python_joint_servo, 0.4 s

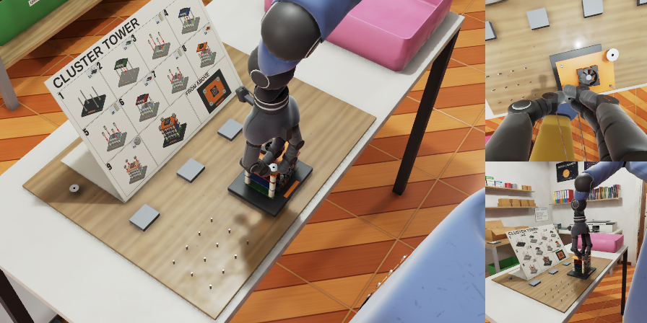R joints 128 19 -112 133 -62 20 -72, 506 -8 136, 0 -3 -100, 6 -100 3, 1, tips 0 -13 177, 15 3 176, -15 19 181. Torso joints 555. Camera -79 463 1088, 51 -35 -78, -57 -82 0
arm.servo_j([2.227, 0.336, -1.957, 2.325, -1.077, 0.357, -1.255])
arm.gripper.move(0.001)
arm.move_thumb(0.000, -0.013, 0.177)
arm.move_index(0.015, 0.003, 0.176)
arm.move_middle(-0.015, 0.019, 0.181)
torso.move(0.555)

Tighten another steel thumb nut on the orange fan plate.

arm.servo_j([2.166, 0.360, -1.883, 2.326, -1.159, 0.353, -1.252])
arm.gripper.move(0.000)
arm.move_thumb(0.000, -0.012, 0.177)
arm.move_index(0.015, 0.006, 0.176)
arm.move_middle(-0.015, 0.012, 0.179)
